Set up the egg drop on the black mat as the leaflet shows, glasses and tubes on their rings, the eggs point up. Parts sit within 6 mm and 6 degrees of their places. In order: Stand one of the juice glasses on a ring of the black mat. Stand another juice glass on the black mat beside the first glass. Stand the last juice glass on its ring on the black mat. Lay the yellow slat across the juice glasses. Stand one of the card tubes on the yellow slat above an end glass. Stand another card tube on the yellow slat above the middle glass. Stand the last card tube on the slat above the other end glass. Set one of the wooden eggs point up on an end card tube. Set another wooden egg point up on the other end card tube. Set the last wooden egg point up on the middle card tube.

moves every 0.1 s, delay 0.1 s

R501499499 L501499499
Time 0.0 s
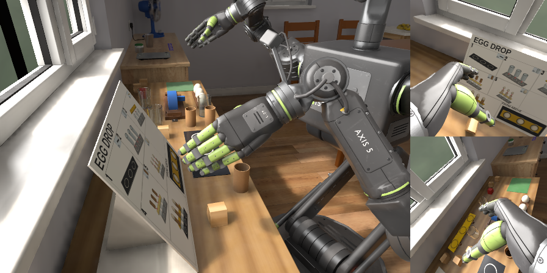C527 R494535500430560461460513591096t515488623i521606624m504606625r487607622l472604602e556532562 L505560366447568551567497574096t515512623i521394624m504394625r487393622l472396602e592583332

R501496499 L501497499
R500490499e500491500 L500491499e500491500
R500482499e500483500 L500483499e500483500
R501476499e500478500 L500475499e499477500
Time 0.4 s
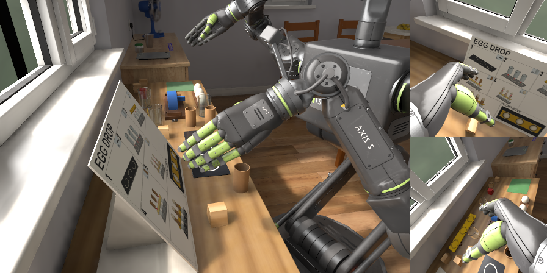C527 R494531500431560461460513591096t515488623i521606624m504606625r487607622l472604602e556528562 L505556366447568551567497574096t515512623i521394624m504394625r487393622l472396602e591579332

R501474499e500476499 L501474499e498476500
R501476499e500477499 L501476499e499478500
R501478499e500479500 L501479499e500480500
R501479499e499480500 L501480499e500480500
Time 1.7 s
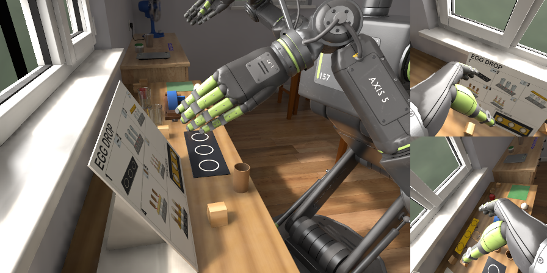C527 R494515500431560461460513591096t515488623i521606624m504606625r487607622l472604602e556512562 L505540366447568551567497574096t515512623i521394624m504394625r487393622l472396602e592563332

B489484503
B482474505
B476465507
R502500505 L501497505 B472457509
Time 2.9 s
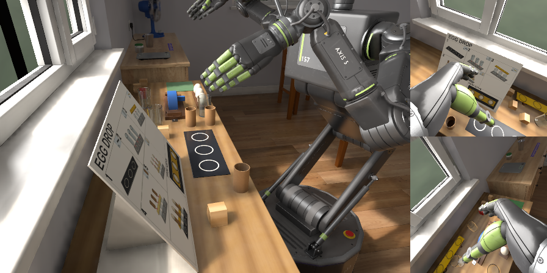C527 R494515553433560456453513588096t515488623i521606624m504606625r487607622l472604602e551512621 L514540420443568546561497579096t515512623i521394624m504394625r487393622l472396602e604563395

B483475504
B490485503
hold
hold
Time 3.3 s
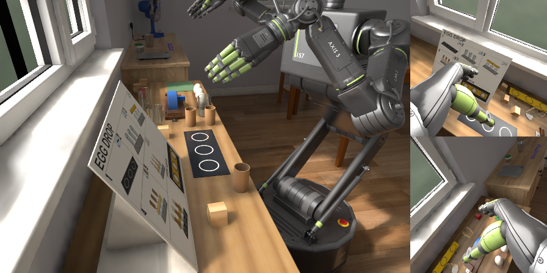C527 R494515564434560455452513587096t515488623i521606624m504606625r487607622l472604602e550512630 L516540431443568546560497580096t515512623i521394624m504394625r487393622l472396602e605563403

hold
hold
hold
hold
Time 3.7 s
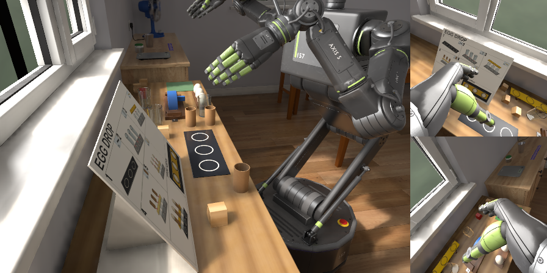C527 R494515561434560455452513587096t515488623i521606624m504606625r487607622l472604602e550512629 L515540429443568546560497580096t515512623i521394624m504394625r487393622l472396602e605563403

L501499500
hold
hold
hold
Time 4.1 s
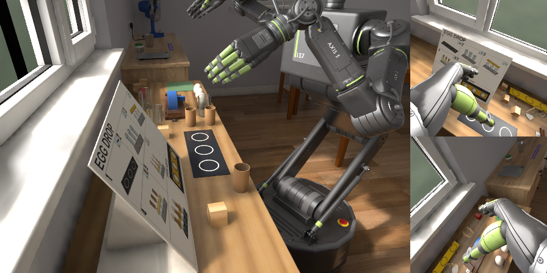C527 R494515562434560455452513587096t515488623i521606624m504606625r487607622l472604602e550512630 L515540430443568546560497580096t515512623i521394624m504394625r487393622l472396602e605563403

hold
Lr500503501
Li501500500m501500500r500525500l501510505
Li502500500m502500500r501555484l504540505
Lr502560458l507563484
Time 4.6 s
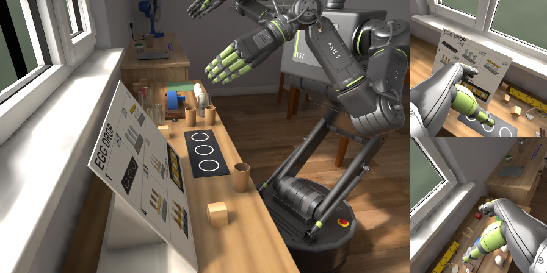C527 R494515562434560455452513587096t515488623i521606624m504606625r487607622l472604602e550512630 L515540430443568546560497580096t515512623i522394624m504394625r487408623l472401605e605563403

Li502500500r503540445l506553458
Lr501514460l503526456
Lr501502483l501504471
Lr500500496
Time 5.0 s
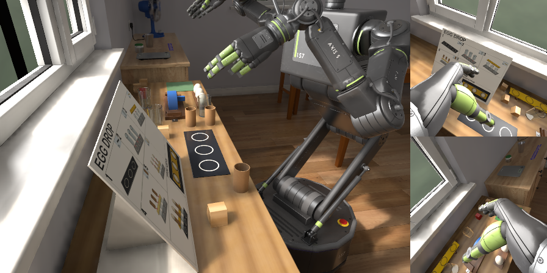C527 R494515562434560455452513587096t515488623i521606624m504606625r487607622l472604602e550512630 L515540430443568546560497580096t515512623i524395624m506394625r490460568l479462567e605563403

L501500501t500494501i500509501m500507500l500500495
L500504509t500488501i500515501m500512500r500500499
L498509519500502500500t500488501m500512500
L496515529499505500500t500494500i500504500m500505500
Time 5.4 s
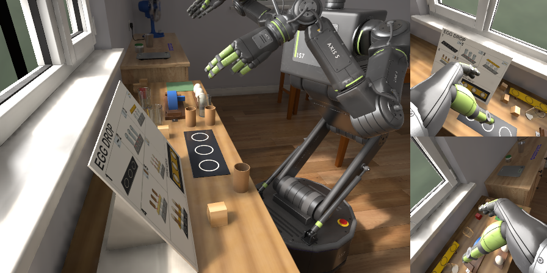C527 R494515562434560455452513587096t515488623i521606624m504606625r487607622l472604602e550512630 L515542432443568546561497579084t515504624i524406626m506402625r490460566l478461560e603564405

L495518537498509499500t500495500i500501500m500505500
L494520542497512499500t500495500i500502500m500502500r500500499
L494521544497514499500t500489501i500507500m500505500r500500498l501499498
L494522544497515499500t500495500i500502500m500502500r500500499l501500500
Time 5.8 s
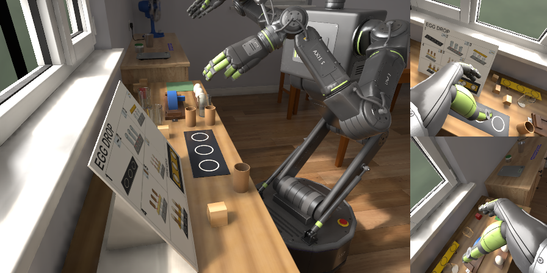C527 R494515562434560455452513587096t515488623i521606624m504606625r487607622l472604602e550512630 L512550449451571551572499570073t515497624i524410625m506408625r490460566l478461560e599569410

L493521544497516499500t500502500i500498500r500500501
L493522544496516499500
L493521544496516499500
L493521544497517499500e487503515
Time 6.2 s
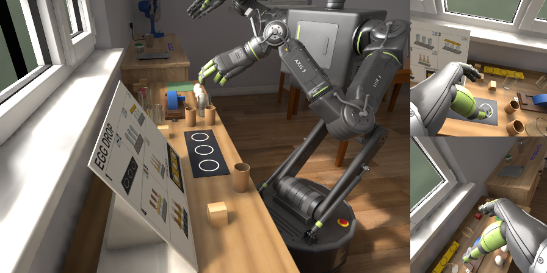C527 R494515562434560455452513587096t515488623i521606624m504606625r487607622l472604602e550512630 L509560469466575557586501551071t515496625i524409625m506410625r490460566l479461560e594573418

L493521544497517499500
L493521544496517499500
L494521544496516499500
L494521544497515499500
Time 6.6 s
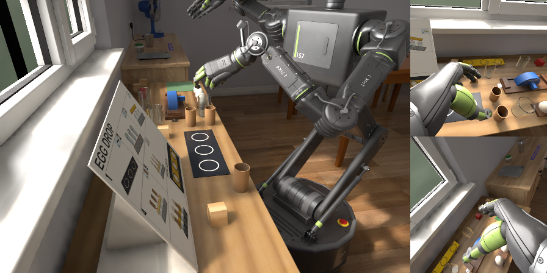C527 R494515562434560455452513587096t515488623i521606624m504606625r487607622l472604602e550512630 L506570489483578560596501527072t515497624i524409625m506410625r490460566l479461560e587573425

L493522545497515499500
L493522545497514500500e483497523
L494521544498512500500e482487516
L495519538498508500500e483482510
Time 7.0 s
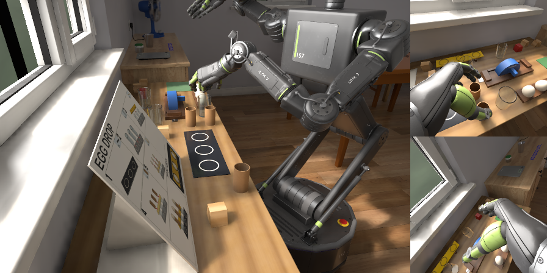C527 R494515562434560455452513587096t515488623i521606624m504606625r487607622l472604602e550512630 L503580509497581558600500505072t515497624i524409625m506410625r490460566l479461560e579571434

L497515528499504500500e486483508
L499511517500502500500e491488505
L499506508e495493502
hold
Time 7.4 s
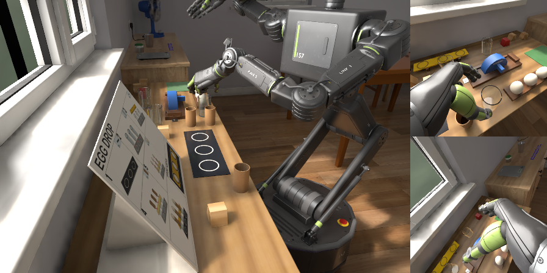C527 R494515562434560455452513587096t515488623i521606624m504606625r487607622l472604602e550512630 L501587520501582557600500498072t515497624i524409625m506410625r490460566l479461560e575566436

hold
L501499499
hold
hold
hold
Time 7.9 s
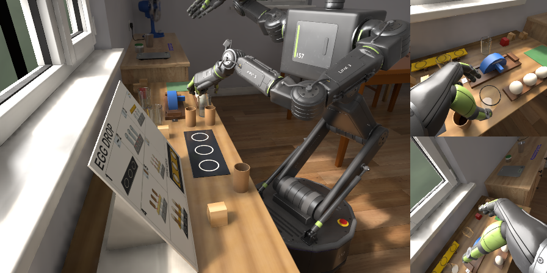C527 R494515562434560455452513587096t515488623i521606624m504606625r487607622l472604602e550512630 L501587521501582557600500499072t515497624i524409625m506410625r490460566l479461560e575566436

L501498499
L501498498
hold
L501499499
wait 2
L501505503e498498502
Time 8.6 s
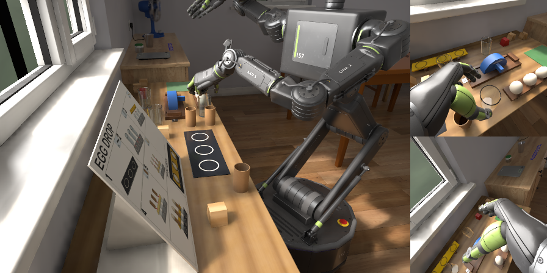C527 R494515562434560455452513587096t515488623i521606624m504606625r487607622l472604602e550512630 L501587520501582557600500499072t515497624i524409625m506410625r490460566l479461560e575566436

L501515508e496496504
L500521512e496496505
L500523513500499499500e495497508
L501520510e496497506
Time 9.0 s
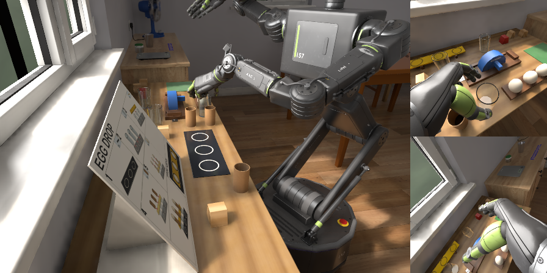C527 R494515562434560455452513587096t515488623i521606624m504606625r487607622l472604602e550512630 L501594524501582557600500499072t515497624i524409625m506410625r490460566l479461560e574565438

L502514507500500500500e497497504
L501507503e498498503
hold
hold
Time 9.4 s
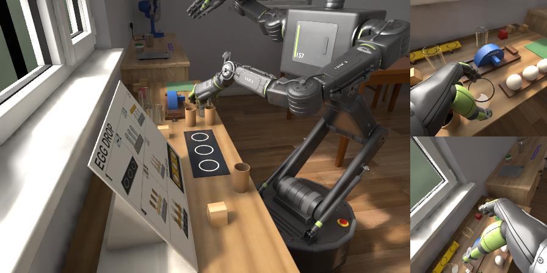C527 R494515562434560455452513587096t515488623i521606624m504606625r487607622l472604602e550512630 L501600527501582557600499499072t515497624i524409625m506410625r490460566l479461560e573564439

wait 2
Ri501500500r500489501l500498501
Ri502500500m501500500r500458494l502476507
Rm502500500r502436467l506446496
Ri502500500m502500500r503447447l507438468
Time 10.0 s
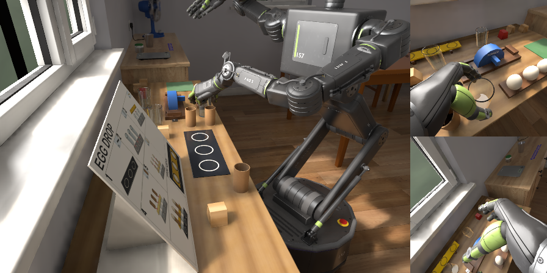C527 R494515562434560455452513587096t515488623i523605624m505606625r488565615l474579609e550512630 L501600527501582557600499499072t515497624i524409625m506410625r490460566l479461560e573564439

Rr502475452l504460454
Rl502486464
Rr500500493
Rt500501500i500499500m500499500r500500497l501501493 Lt500499500i500501500m501501500
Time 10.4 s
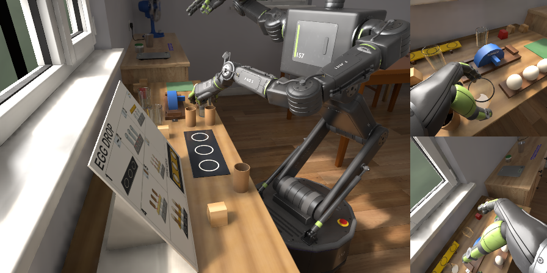C527 R494515562434560455452513587096t515488623i524605624m506606625r490540568l478538564e550512630 L501600527501582557600499499072t515497624i524409625m506410625r490460566l479461560e573564439

R497503498t500512501i500485501m500488500e503500501 Lt500488500i500512500m501512500
R491511497e507497502 L501500500m500512500
R484520497501500499500i500494500m500488500e504499501 Lt500489500i500511500m500512500
R478527497503500498500t500505500i500498500m500495500e495503499 L500501500t500490500i500506500m500505500
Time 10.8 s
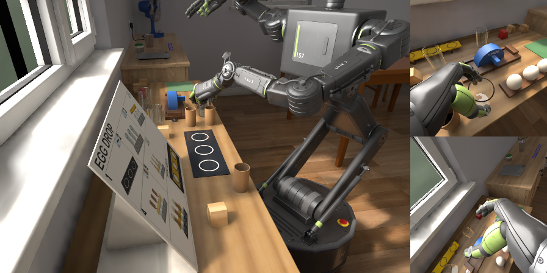C527 R490520562434561455452513587079t515499624i524592625m506595625r490540566l479539559e551511630 L501600527501582557600499499052t515487625i524420626m506420626r490460566l479461560e573564439

R473533496504500497500t500503500i500498500m500499500e489504498 Lt500500499i500501500m500501500
R471536496504500497500t500508501i500494500m500498500r500500499l500500499e485506496 L500499499t500495499i499501499m500502499r500500498l500500499
R470538496505499497500t500505500i500499500r501500500l500499500 L501498499t500491499i499504500m500504499r500500497l500500497
R470538495505499496500t500501500r500500501 L501495499t500489499i499505499l501500497
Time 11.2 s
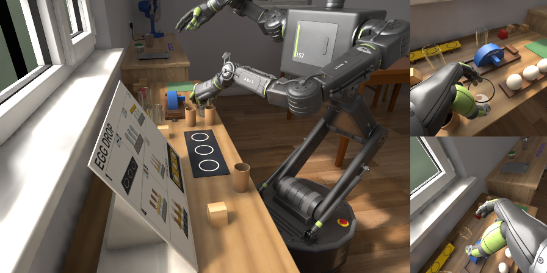C527 R477536561438567459452509587070t515505625i524589625m506592625r490540565l478539559e544514628 L501600527501582557600499499051t515487624i523421625m507421625r490460565l479461559e573564439

R470538495505500496500t500497500r500500501l500500501 L501487499t501488499i500507500m500507499r500500497e496490498
R470538496506500496500t500497500 L501477499t501488499r500500497l501499497e492478495
R470538496506500496500 L501467493e492472491
R471537496505500496500 L502458485r500500497e495464483
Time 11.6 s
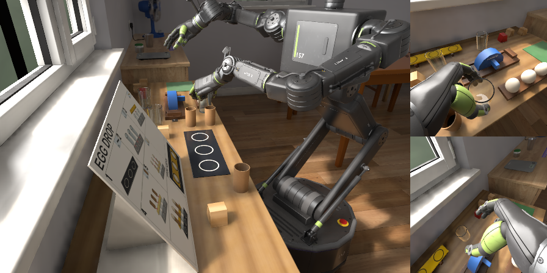C527 R463554559443574464452506588073t515503624i524591625m506591625r490540566l478539560e533526623 L501591526501582557600499499050t515487624i524422626m507422625r490460561l479460555e571556436

R471537496505500496500 L503458474500496500500r500500497l500500498e500462476
R472537496505499497500 L504467463500491500500e507473473
R472537496505499497500 L505479456500487500500r500499497l500500498
R471536496505500497500 L504487453500484500500
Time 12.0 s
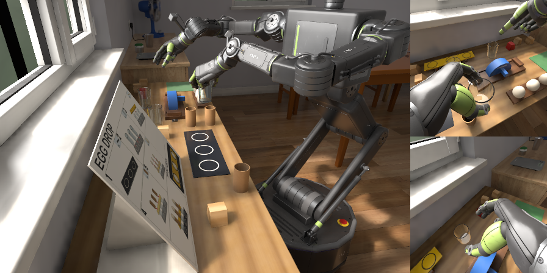C527 R452569558447579468451502587073t515503624i524591625m506591625r490540566l478539560e527538618 L502578514496582557600499509050t515487624i524422626m507422625r490460559l479460553e573546427

R473534497504500498500 L504495453500483499500
R478530497502500499500 L504500455499483499500r499499499l500499499
R485520499 L504503458499483500500
R493511500 L504505459500482500500
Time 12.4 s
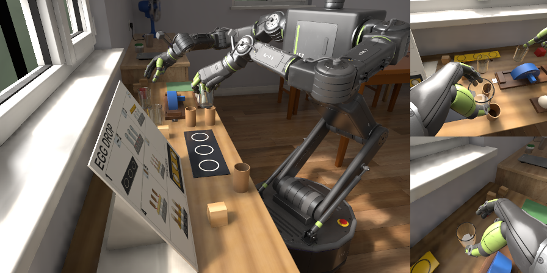C527 R441585556450582472451500587073t515503624i524591625m506591625r490540566l478539560e522552609 L503577491480583553593499537050t515487624i524422626m507422625r490459557l479459552e583547414

R498504500 L504506460500482500500r500498499l500499499
L504507461499483500500
L504509461499483500500
L503510461500483499500
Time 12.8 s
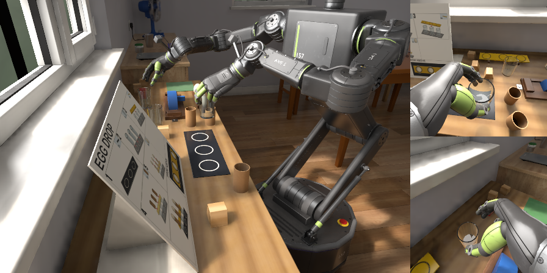C527 R440586556450582472451500587073t515503624i524591625m506591625r490540566l478539560e522553609 L504580476468583546582499557050t515487624i524422626m507422625r490457556l478459551e588549410

L503509460500482499500
L503509460499482500500e512505492
L504510458499483500500e512503492
L504512456499483500500e513504492
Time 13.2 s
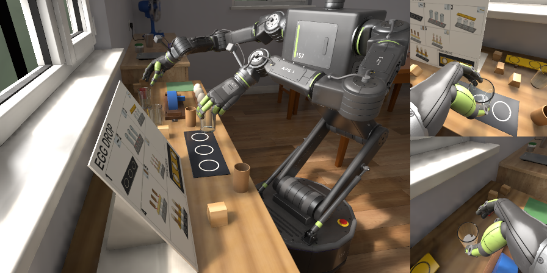C527 R440586556450582472451500587073t515503624i524591625m506591625r490540566l478539560e522553609 L505585455457583535561499579050t515487624i524422626m507422625r490457556l478458551e596553405

L503513454499483500500e514505492
L503513453500484500500e514505493
L503512458500488500500e514504493
L503512466500493500500e513502493
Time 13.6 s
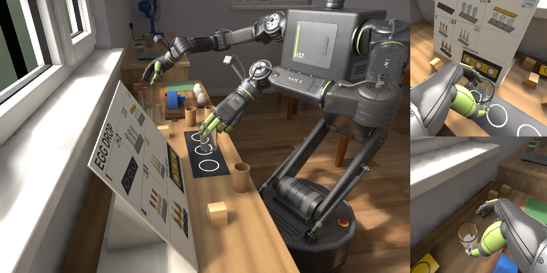C527 R440586556450582472451500587073t515503624i524591625m506591625r490540566l478539560e522553609 L506592435450583524542499591050t515487624i524422626m507422625r490457556l478458551e602555401

L502510478500497500500e509503496
L501507490
L501503498t502487499
L501501500
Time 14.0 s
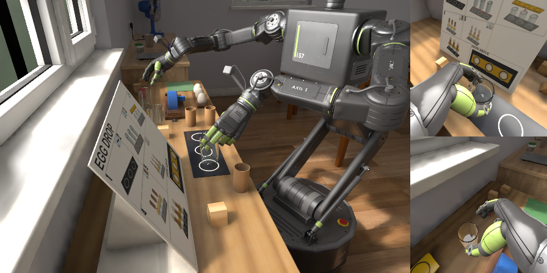C527 R440586556450582472451500587073t515503624i524591625m506591625r490540566l478539560e522553609 L507595429450584522539499592050t515487624i524422626m507422625r490457556l478458551e605556400

hold
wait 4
R502497499 L502498501
hold
hold
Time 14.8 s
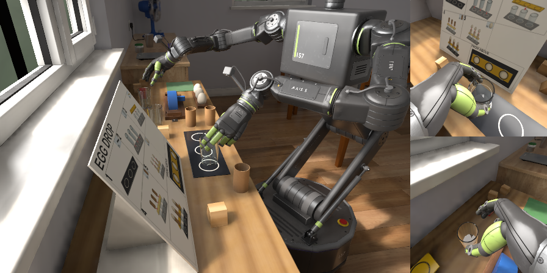C527 R440586556450582472451500587073t515503624i524591625m506591625r490540566l478539560e522553609 L507596430450584522539499592050t516487624i524422626m507422625r490457556l478458551e605556400

R501500500 L501499500
R497509499 L500502499499500501500
R493519497 L500505499
R491524495501500500500 L500506499500500501500
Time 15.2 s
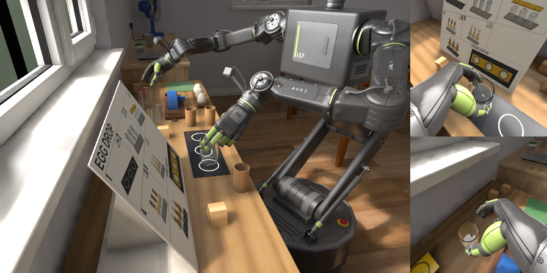C527 R438590555450582472451500587073t515503624i524591625m506591625r490540566l478539560e521555607 L506597430449583521539500592050t516487624i524422626m507422625r490457556l478458551e605557400

R491522495501500500500 L500505499
R493516495 L501504499
R496510497 L502502500
R499504498
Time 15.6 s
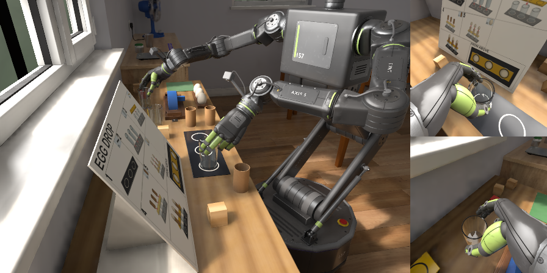C527 R434598554450582472451500587073t515503624i524591625m506591625r490540566l478539560e520560603 L506599429449583522539500592050t516487624i524422626m507422625r490457556l478458551e606558401

hold
R501499500 L501499500
hold
Rt500506500i500494500m500494500 Lt500491499i499504499m499505499
Rt500512500i500488500m500488500 L501500500t500497500i500502500m500502500
R501499500i500488500m500488500 Lt500501500i500499500m500499500
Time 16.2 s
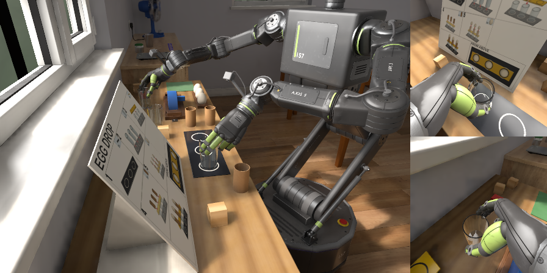C527 R434599553450582472451500587071t515504624i524590625m506590625r490540566l478539560e520561603 L506599429449583522539500592050t516487624i524422626m507422625r490457556l478458551e606558401

Rt500511500i500488500m500488500 Lt500503500i500497500m500497500
R501500500t500509500i499500500m500495500 L501499500t500505500i500495500m500495500
R501499500t500502500i500499500m500499500l501500499 Lt500512500i500487500m500487500r500502504l500501504
R501498500t500507499i499498499m500499499r500500498l501500498 L501495499t499508500i500490500m500490500r500501504l500501503
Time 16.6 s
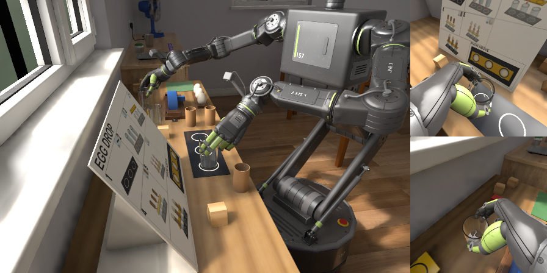C527 R434599554450582472451500587052t515513625i524580626m506579626r490540566l478539560e520561603 L506599430449583522539500592058t516491625i524418626m506418626r490457556l478458551e606559401

R501496500t500510498i500494499m500496498r500500497l501500497 L501485499r500502507l501502506
R501492500 L503475498l500501503e498487496
R502482499t501512499i500493500m500493499r500500497l501500497 L511475490500498500500r500500504e507486491
R504472496r500500497 L521481480500496500500r500500502l500500502e518488487
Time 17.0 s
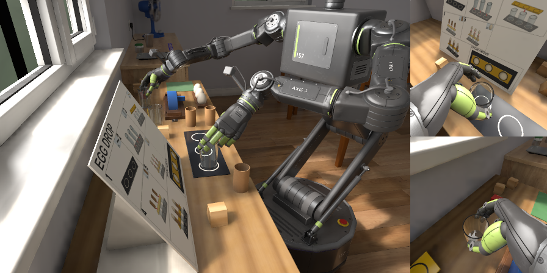C527 R434597554450582472451500587051t515514624i524579625m506579625r490540563l479539557e520560603 L507592429449583521539501592074t515498625i524409626m506409626r490459563l478461556e607554399

R509462488500499500500l501500498e493489498 L531489470500492500500r500500502e528493486
R514458478500498500500r500500497l500500498 L537495465500489500500t500499500e534497486
R520463470500494500500 L539499463500488500500r500500502l501500502e537497487
R524472464500490500500r500501497l500500498 L537501464500489501500e537496489
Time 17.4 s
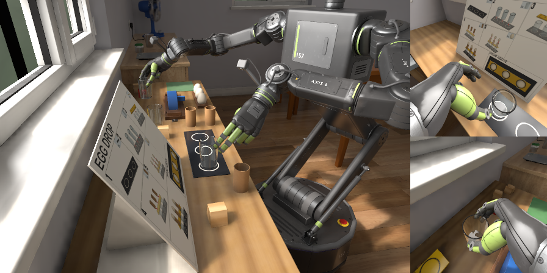C527 R439582547450582471449499586050t515513624i524579626m506578625r490540560l479539554e517556601 L521588415446583514527501596074t515498624i524409626m506409626r490459565l478461558e621552393

R527479461500488500500 L533502468500491500500e533496492
R528484459500486500500i499494499r500501498l500501498 L527502474500493500500e528496494
R528489458500484500500 L517502484500496500500
R528492458500483500500 L509503492
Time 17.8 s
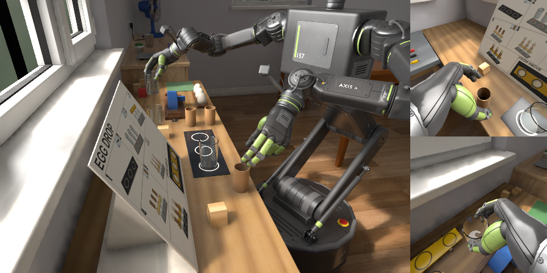C527 R449574532456582464436499577050t515513624i524579626m506578625r490540558l479540553e515557598 L533589404444583508515501599073t515497624i524409626m506409626r490459566l479461559e631551390

R528494458500483500500r499501499l500501499
R528495458500482499500e494504485
R527497459500482499500e494503485
R526498460500482500500r500502499l500501499
